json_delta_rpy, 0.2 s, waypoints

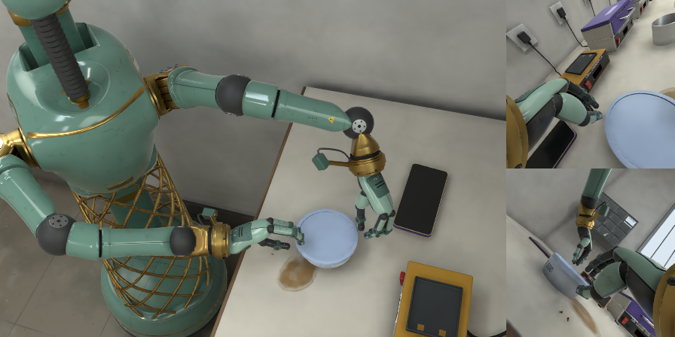R 460 242 849, 37 69 -62, 29 54 79, 28, tips 13 19 104, 18 61 105, 3 60 105. L 511 369 863, 6 -28 -96, -97 -24 1, 5, tips 14 -30 105, 18 -48 105, 3 -48 105. Camera 918 18 1778, -56 21 -80, 45 89 -8

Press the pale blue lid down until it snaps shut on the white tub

{"right": {"position": {"x": -0.9, "y": -0.9, "z": -4.6}, "rotation": {"roll": 0.0, "pitch": 0.1, "yaw": 0.0}, "grip": 0.36, "thumb": {"thumb_x": -0.1, "thumb_y": -1.2, "thumb_z": 0.0}, "index": {"index_x": 0.1, "index_y": 0.5, "index_z": 0.2}, "middle": {"middle_x": -0.1, "middle_y": -0.3, "middle_z": -0.2}}, "left": {"position": {"x": -13.1, "y": -25.2, "z": 8.7}, "rotation": {"roll": 4.9, "pitch": 0.3, "yaw": -4.8}, "thumb": {"thumb_x": -0.5, "thumb_y": -0.1, "thumb_z": -0.7}, "index": {"index_x": 0.0, "index_y": 0.1, "index_z": 0.0}, "middle": {"middle_x": 0.0, "middle_y": 0.6, "middle_z": -0.2}}}
